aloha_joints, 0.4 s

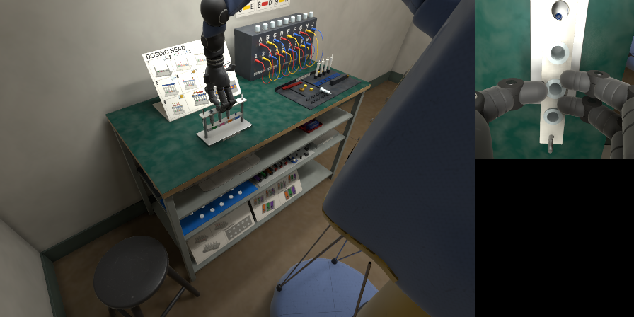R joints 116 11 -125 105 -59 17 4, 723 19 932, 1 -5 -100, -100 8 -2, 11, tips 0 -19 159, 15 15 160, -15 14 160. Torso joints 668. Base. Camera 25 554 1474, 54 -49 -68, -67 -74 -1
[2.033, 0.200, -2.174, 1.825, -1.028, 0.303, 0.072, 0.07, 0.000, -0.019, 0.159, 0.015, 0.015, 0.160, -0.015, 0.014, 0.160, 0.668, 0.000, 0.000, 0.000]

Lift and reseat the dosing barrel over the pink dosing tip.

[2.035, 0.201, -2.172, 1.824, -1.030, 0.306, 0.071, 0.00, 0.000, -0.016, 0.157, 0.015, 0.012, 0.159, -0.015, 0.011, 0.159, 0.668, 0.000, 0.000, 0.000]
